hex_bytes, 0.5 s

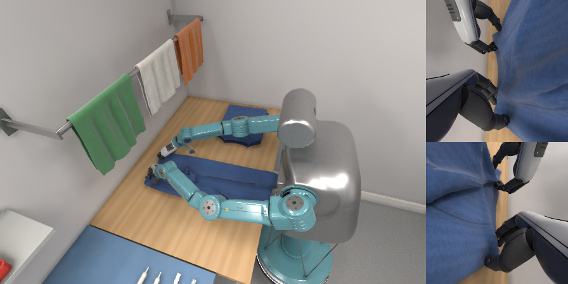R -327 933 871, -32 84 44, -85 -5 -53, 31, tips 13 23 124, 21 71 125, 4 68 125. L -377 933 698, -51 84 -16, 38 6 -92, 31, tips 13 -22 124, 21 -68 125, 4 -68 125. Base. Camera 1730, -4 69 72, 100 6 0

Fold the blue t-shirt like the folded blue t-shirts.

8408047D8800800800D8480485280180A7AF8028017908018437F07D3800800800D8F8057B78017FE867803800863801800800800
